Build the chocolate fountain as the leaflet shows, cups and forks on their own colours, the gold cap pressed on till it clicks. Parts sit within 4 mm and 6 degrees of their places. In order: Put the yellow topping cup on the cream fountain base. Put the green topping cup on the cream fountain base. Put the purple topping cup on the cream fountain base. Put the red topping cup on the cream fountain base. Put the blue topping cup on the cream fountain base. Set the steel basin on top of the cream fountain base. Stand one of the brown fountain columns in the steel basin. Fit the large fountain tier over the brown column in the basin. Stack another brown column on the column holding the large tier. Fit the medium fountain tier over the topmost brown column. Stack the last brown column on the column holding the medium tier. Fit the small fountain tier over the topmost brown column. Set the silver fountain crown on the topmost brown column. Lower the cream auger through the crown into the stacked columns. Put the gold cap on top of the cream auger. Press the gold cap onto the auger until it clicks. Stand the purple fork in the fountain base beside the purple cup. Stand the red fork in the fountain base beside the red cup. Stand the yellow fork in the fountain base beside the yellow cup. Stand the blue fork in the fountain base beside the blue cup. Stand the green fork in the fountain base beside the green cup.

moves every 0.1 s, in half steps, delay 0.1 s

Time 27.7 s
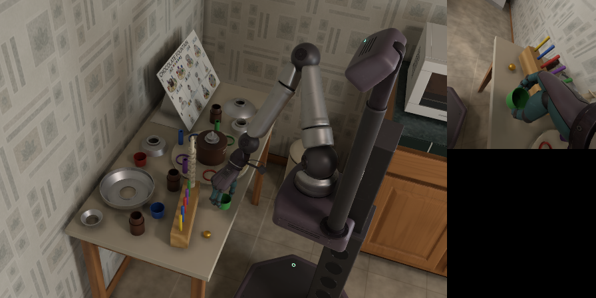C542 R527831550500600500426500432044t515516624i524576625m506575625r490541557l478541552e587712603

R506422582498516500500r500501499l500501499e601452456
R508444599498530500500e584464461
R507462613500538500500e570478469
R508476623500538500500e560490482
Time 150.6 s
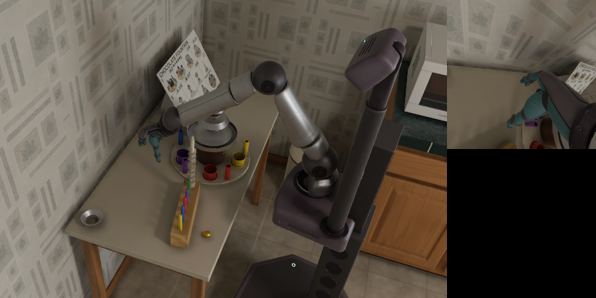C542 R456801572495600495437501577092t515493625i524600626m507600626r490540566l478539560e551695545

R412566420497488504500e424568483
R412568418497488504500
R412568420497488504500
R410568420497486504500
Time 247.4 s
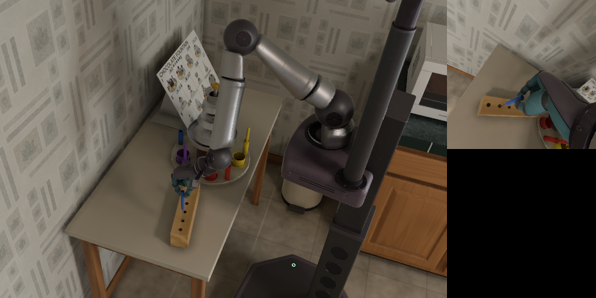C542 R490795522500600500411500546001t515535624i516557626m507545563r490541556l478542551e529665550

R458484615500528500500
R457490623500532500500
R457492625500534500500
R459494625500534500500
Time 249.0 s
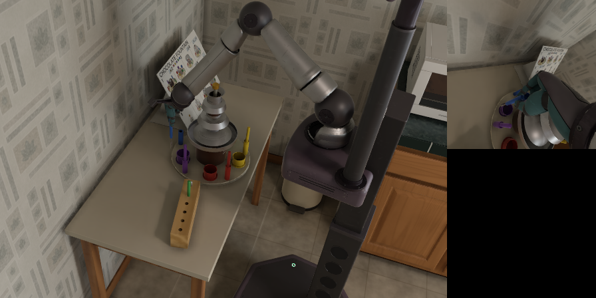C542 R474789607500600501468499595001t515535624i516557626m507545563r490543556l478542551e540667580

R531494627500532502500t502510497
R529500616500530502500
R524506599500528500500
R517522570502518500500
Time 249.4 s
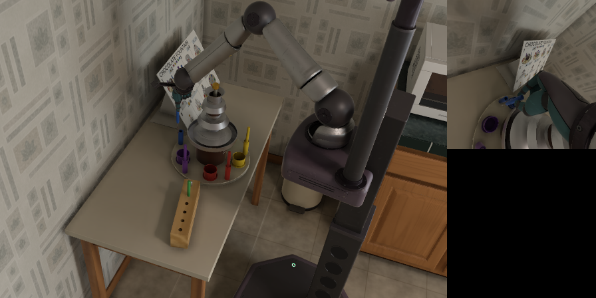C542 R479789629500600501487499599001t515535624i516557626m507545563r490543556l478542551e544671588

R511536540502510500500
R506532515
hold
hold
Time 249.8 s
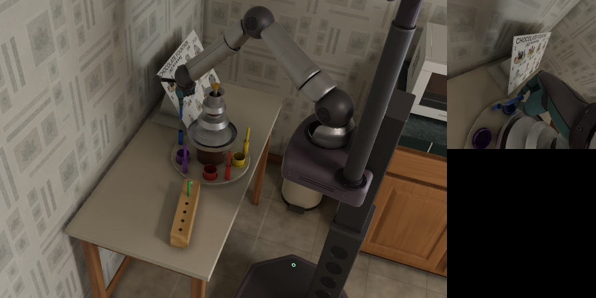C542 R481793639500600501495499600001t515535624i516557626m507545563r490543556l478542551e543677592

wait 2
R502498500
R502502500
R502506498502500500500
R502512498
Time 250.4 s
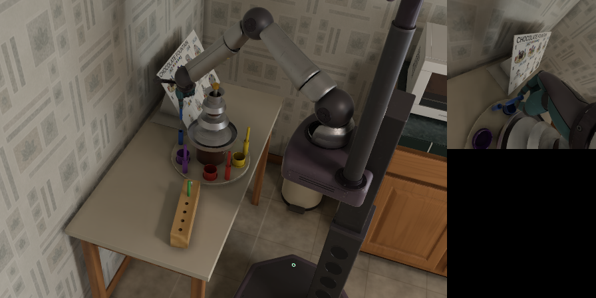C542 R481794639500600502495498600001t515535624i516557626m507545563r490543556l478542551e543678592

R501516496502500502500
R502516498
R502510498
hold
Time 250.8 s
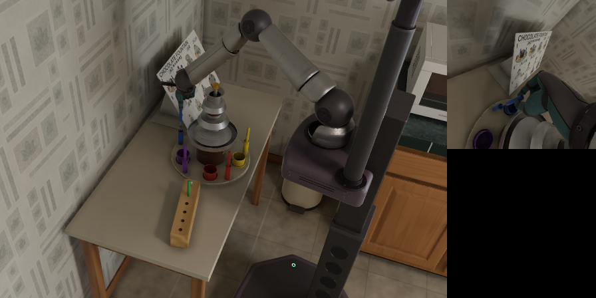C542 R481797639499600502495498600001t515535624i516557626m507545563r490543556l478542551e542679592

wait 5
R500500498
hold
hold
R502514498
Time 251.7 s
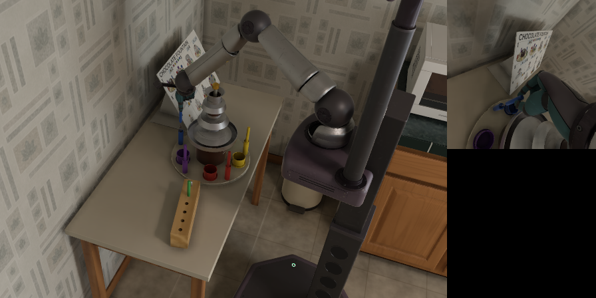C542 R481798639499600502495498600001t515535624i516557626m507545563r490543556l478542551e541680592

R502532498
R504550501
R502556500
R504552501
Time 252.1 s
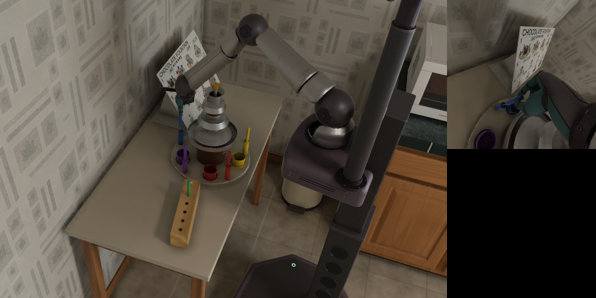C542 R481803639499600502495498600001t515535624i516557626m507545563r490543556l478542551e540683592

R502542498
R502534498
R502528498
R502520500
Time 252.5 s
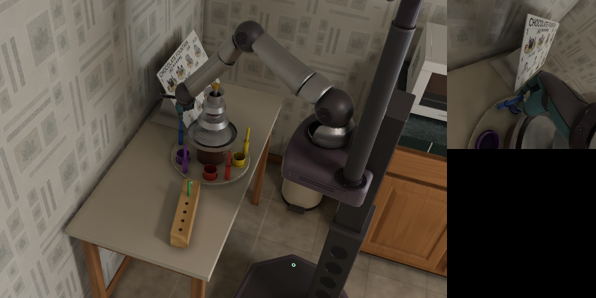C542 R481811639499600502495498600001t515535624i516557626m507545563r490543556l478542551e538690593

R502512500t502508498i501493498
Rt500503499i500498499
Rt500499500i500501500
R502498498t500497500i500503500
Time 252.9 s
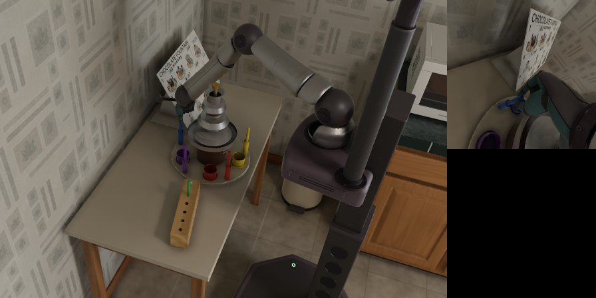C542 R481813639499600502495498600001t516535624i516558626m507545563r490543556l478542551e537692593

Rt500495500i500505500
Rt500492500i499509500m500500502r500498504l500498504
Rt500495500i499506500m500499507r500499504l500499503
Rm500499505r500498507l501498506
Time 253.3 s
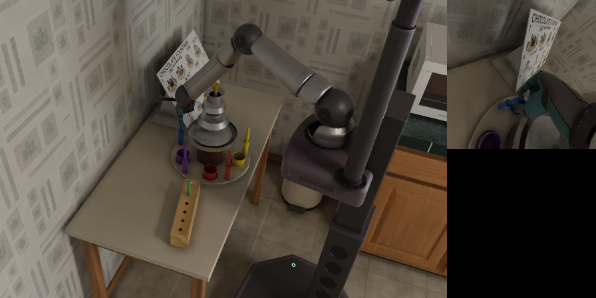C542 R481813639499600502495497600011t515528624i515565626m507545564r490542558l478541553e537692593

Rm500498505l500500503
Rm500499504r500500504l500500503
Rr500500502l500500502
Rr500500502
